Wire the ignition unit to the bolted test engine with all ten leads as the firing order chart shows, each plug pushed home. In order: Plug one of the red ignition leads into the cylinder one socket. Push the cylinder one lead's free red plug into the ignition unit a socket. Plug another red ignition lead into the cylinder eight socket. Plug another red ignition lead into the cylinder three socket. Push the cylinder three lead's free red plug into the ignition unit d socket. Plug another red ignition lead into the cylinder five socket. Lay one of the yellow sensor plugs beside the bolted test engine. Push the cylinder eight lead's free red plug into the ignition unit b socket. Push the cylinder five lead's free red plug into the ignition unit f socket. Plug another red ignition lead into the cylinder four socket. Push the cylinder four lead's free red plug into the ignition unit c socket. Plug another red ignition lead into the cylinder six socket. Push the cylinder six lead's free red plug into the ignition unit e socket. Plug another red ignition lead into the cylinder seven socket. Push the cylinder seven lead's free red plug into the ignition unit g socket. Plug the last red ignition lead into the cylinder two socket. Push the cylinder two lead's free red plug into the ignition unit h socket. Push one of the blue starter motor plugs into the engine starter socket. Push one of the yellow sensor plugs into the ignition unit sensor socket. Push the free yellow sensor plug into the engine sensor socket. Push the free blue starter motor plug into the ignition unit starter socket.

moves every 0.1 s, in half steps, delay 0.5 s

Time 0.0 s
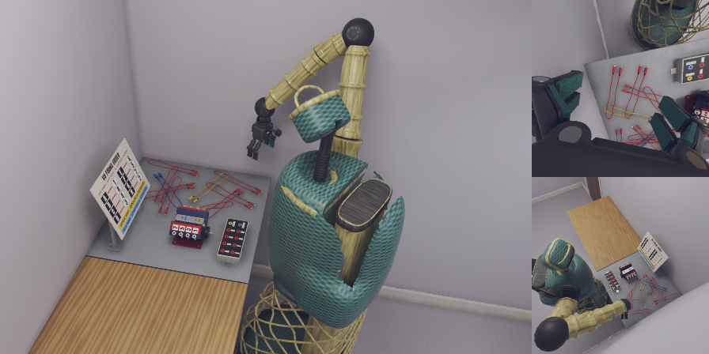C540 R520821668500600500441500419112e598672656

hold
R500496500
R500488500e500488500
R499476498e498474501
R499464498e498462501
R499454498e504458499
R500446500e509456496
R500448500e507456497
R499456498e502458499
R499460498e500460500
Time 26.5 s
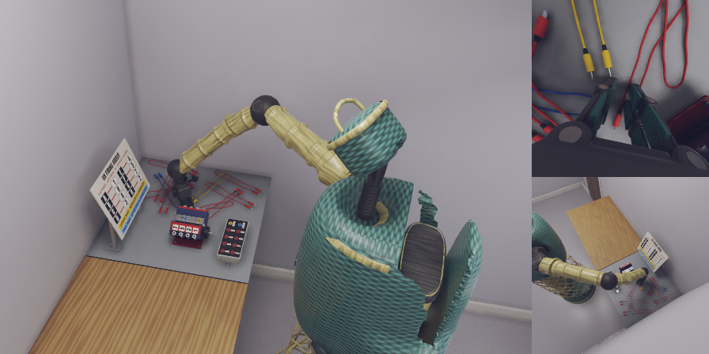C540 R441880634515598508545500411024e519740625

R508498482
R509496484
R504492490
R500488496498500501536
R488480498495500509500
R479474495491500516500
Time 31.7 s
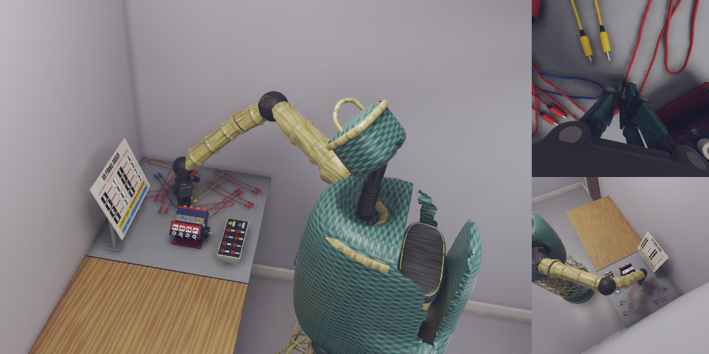C540 R439874631500600500545500411010e529735631

R506384498
R483382485
R469380476
R461378472
R459378473
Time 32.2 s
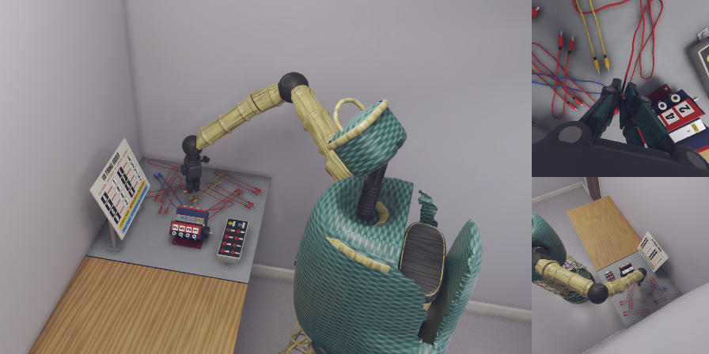C540 R449846635499600500545500411010e547717637

R457380472
R458380471e492460480
R458380471e491460478
R462380474
R465382477
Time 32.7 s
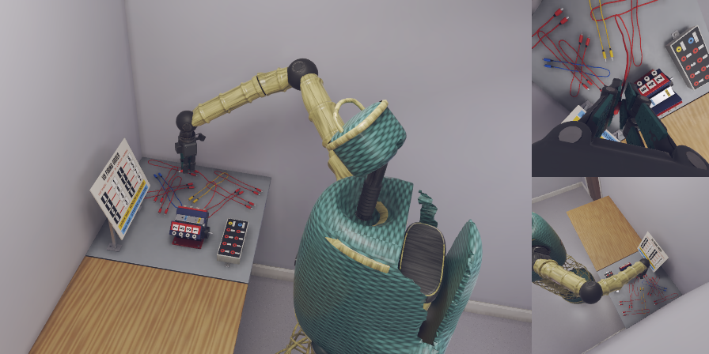C540 R442814630500600500545500411010e550702633

R470384479
R479390485
R487396490
R494408496
R497422499
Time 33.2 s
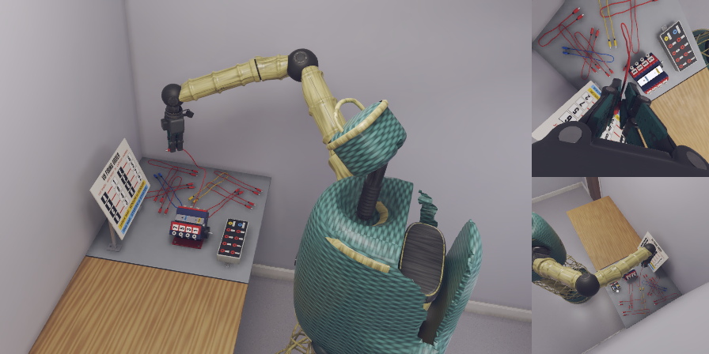C540 R431782623500600500545500411010e547690627

R499446498
R499466498
R499484498
hold
hold
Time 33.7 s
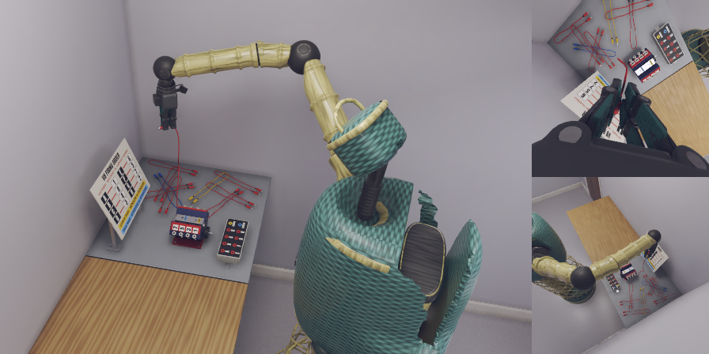C540 R428756621500600500545500410010e547681622

hold
hold
hold
hold
hold
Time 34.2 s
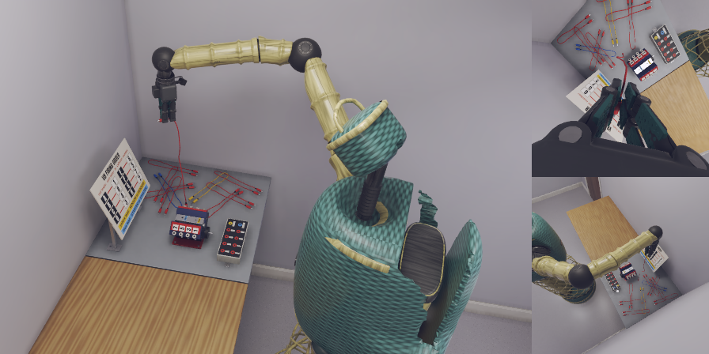C540 R428751621500600500545500411010e548679621

hold
hold
hold
hold
hold
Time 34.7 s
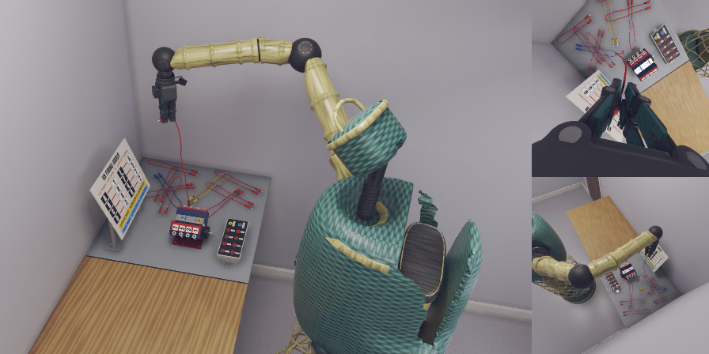C540 R428751621500600500545500411010e548679621

hold
hold
hold
hold
hold
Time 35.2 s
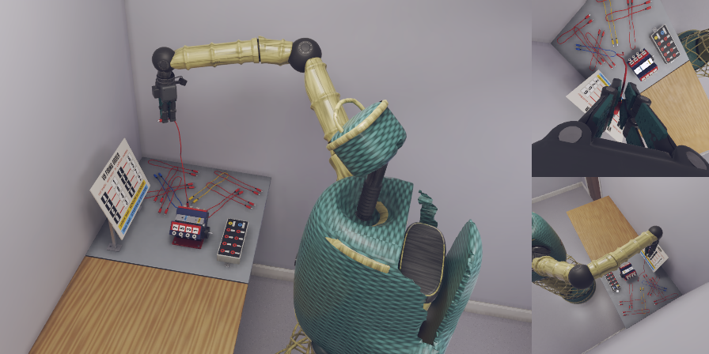C540 R428752621500600500545500411010e548679621

hold
hold
hold
hold
hold
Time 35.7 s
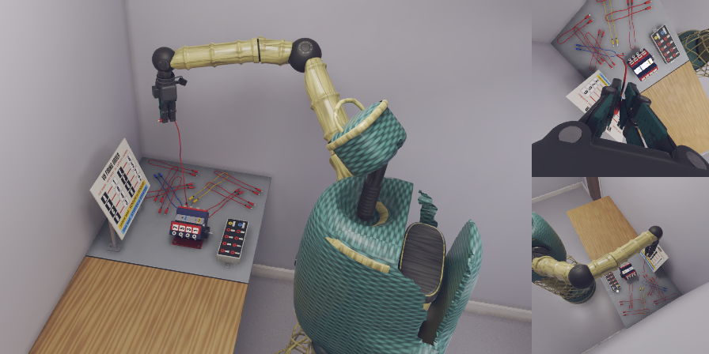C540 R428752621500600500545500411010e548679621

hold
hold
R499498498
R497498497500498500500
R494498496500494500500
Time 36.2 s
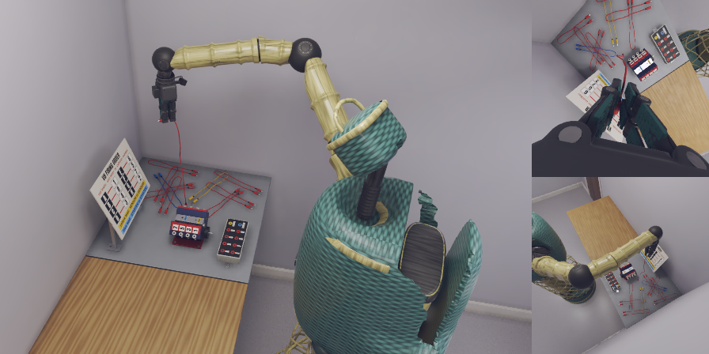C540 R428751621500600500545500411010e548679621

R493500492500490500500
R489500487498486501500
R484498483498482501500
R482498475498476501500
R481498469499470503500
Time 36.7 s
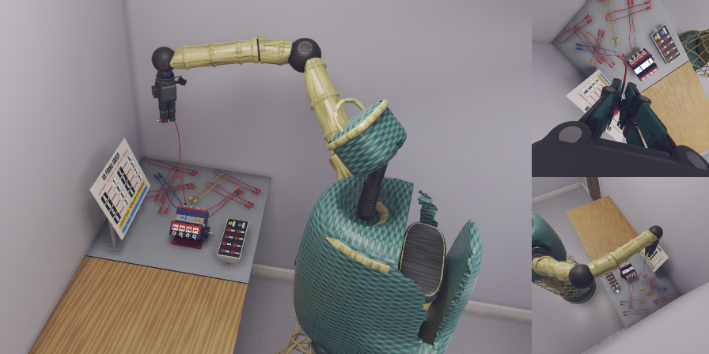C540 R427751621500600500546500411010e547679620

R482498460499462503500
R485496450498456501500
R485498441498452501500
R487498434497446503500
R492498430495440504500
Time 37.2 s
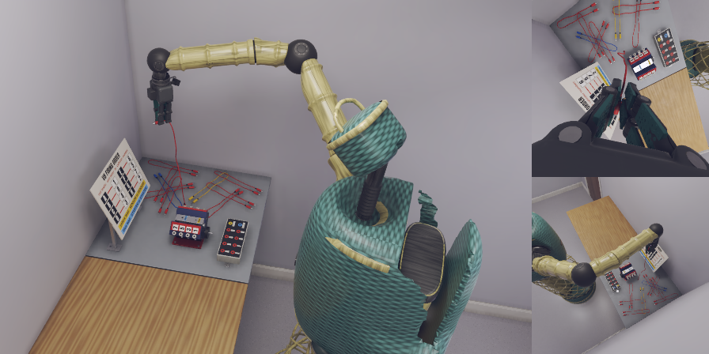C540 R423751616500600498563499422010e543681619

R496496426495436504500e489516504
R501496422496430506500
R506498418496426506500
R514498417496426506500
R523498416497424508500
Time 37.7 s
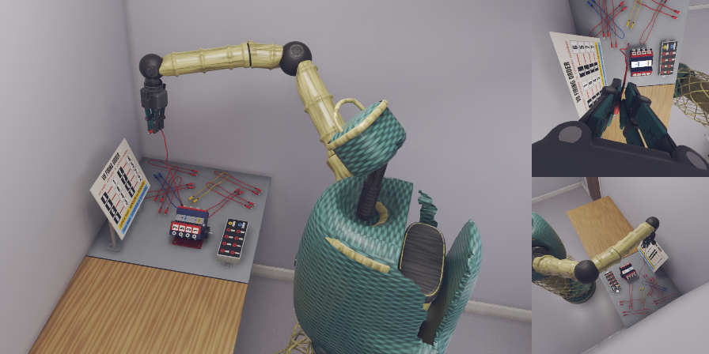C540 R419751600499600496592499460010e539682618

R530498417497424508500
R533498420497424508500
R536500423495424509500
R538502427495424509500
R539502431496422510500e502526516
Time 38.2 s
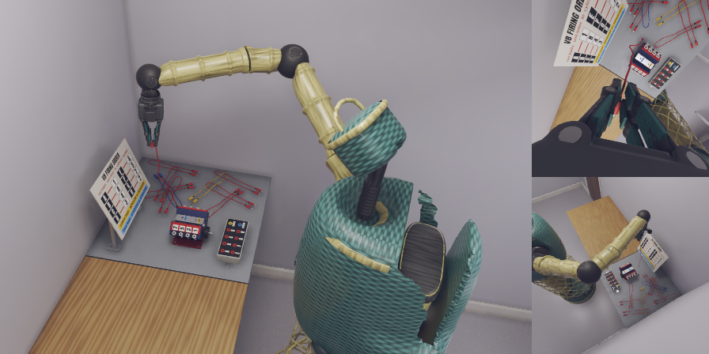C540 R422751579498600492596504527010e538685619

R539502435496422510500e501526514
R540504437496424510500e501524513
R538506440496426512500e498524512
R535508441497424514500e496524510
R531512443497424514500e490526508
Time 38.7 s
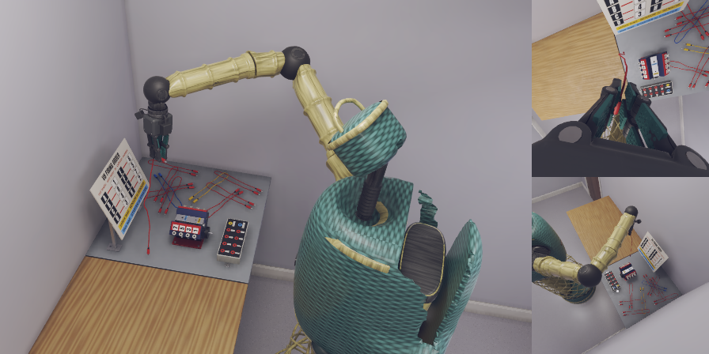C540 R431751559497599487554512583010e539689623

R528518446497426514500e487528505
R522522448497426514500e485532506
R518526454497428514500
R515532457497432514500
R512538465498436516500
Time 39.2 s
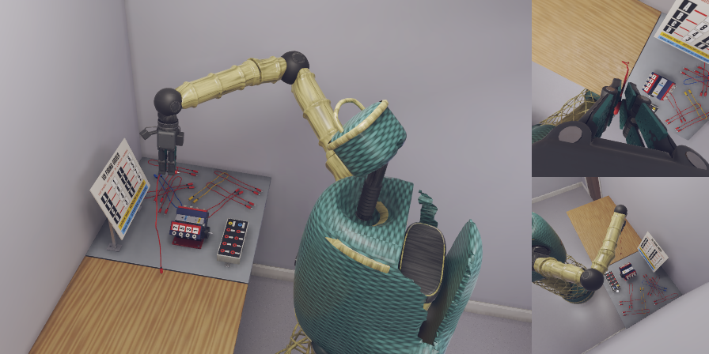C540 R441753542497598482485517597010e539695625

R510542472500440515500
R510542481499448513500
R507546486498454512500
R507552497497460510500
R508558510497466510500e508550520
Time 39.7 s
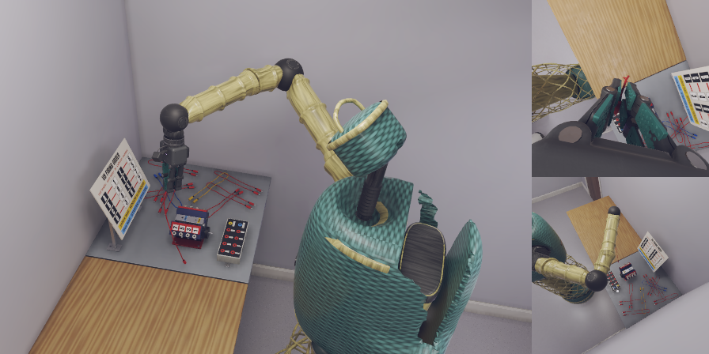C540 R445761531496597478427512567010e535704627

R510570526493474509500
R514582542490480506500
R518594555485486506500
R519602564483490507500
R518604568483494507500
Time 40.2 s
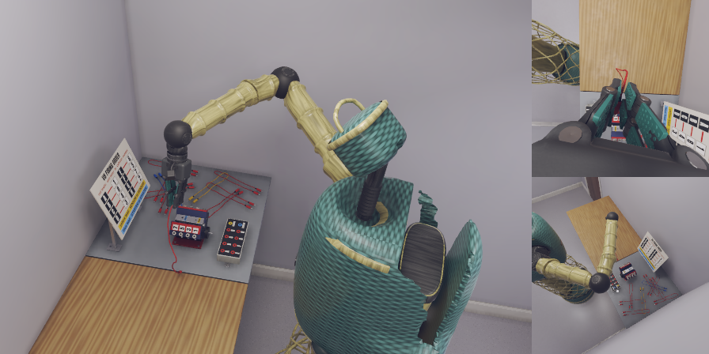C540 R448774529496597475405504531010e534714630

R518604568483494505500
R518606566479496506500e573580531
R516608562474496506500e570580526
R514610557471498507500e568580520
R512610551468498506500
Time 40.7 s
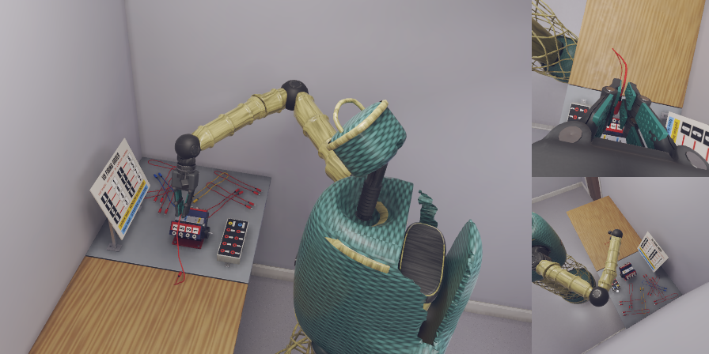C540 R452800543494592462402502518010e549733641

R509600539470500505500
R507592528476500505500
R505572517484500504500
R503552512
R501532508
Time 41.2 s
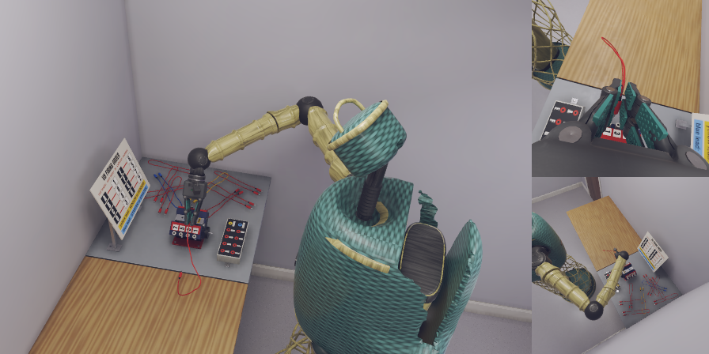C540 R456829560492579440401500514010e566754647

R501518504
hold
hold
hold
hold
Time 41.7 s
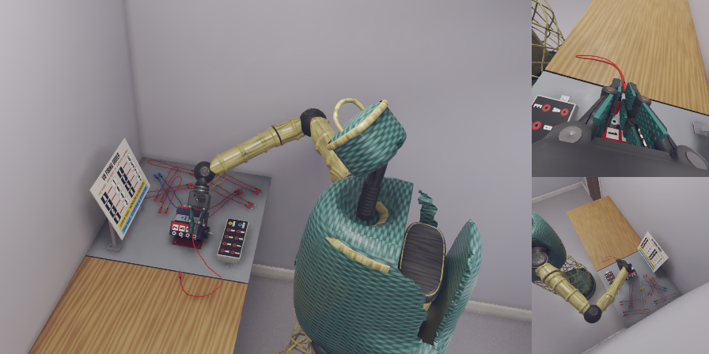C540 R458847565490570430401500514010e569765646

hold
hold
hold
hold
hold
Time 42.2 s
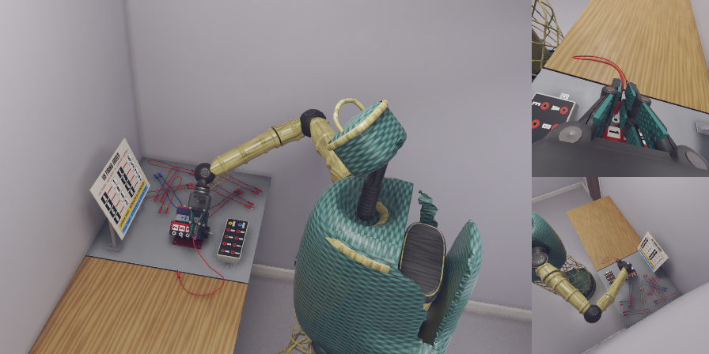C540 R458847565490571430401500514010e569765646

hold
R497502499
R497506499
R496510500
R496510500
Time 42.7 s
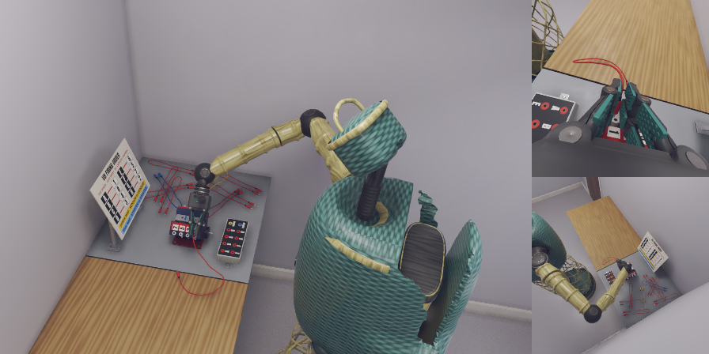C540 R458847565490571430401500514010e569765646

R496508500
R496508500
R495510498
R497510497
R498510501
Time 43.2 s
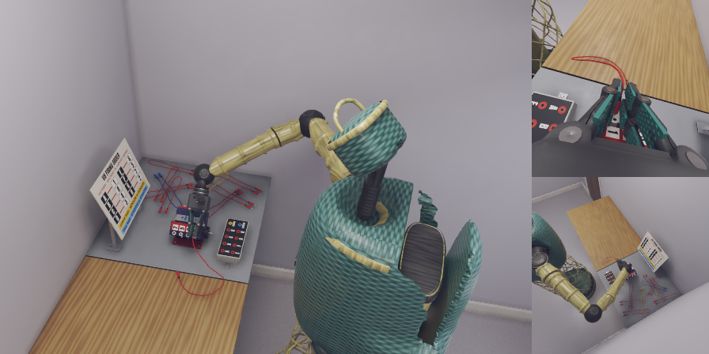C540 R457849565490571430401500514010e568765646

R500508504
R500506504
R500506506
R500508506
R501510508
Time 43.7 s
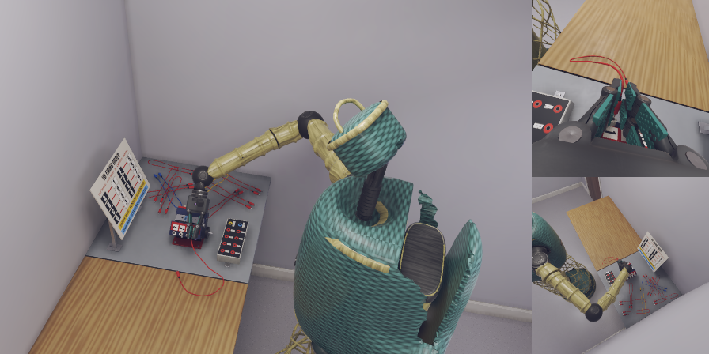C540 R456852565490571430401500514010e567767646

R502512510
R500512511
R501514513
R501514513
R500514511502502499500
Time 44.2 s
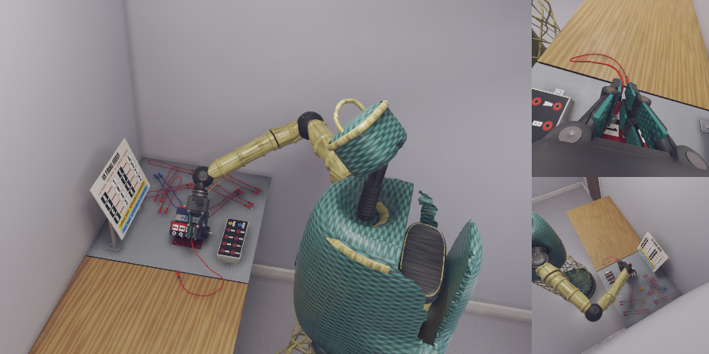C540 R456853567490571430401500514010e567767645

R498500501500500500500
R500502500502500499500
hold
hold
hold
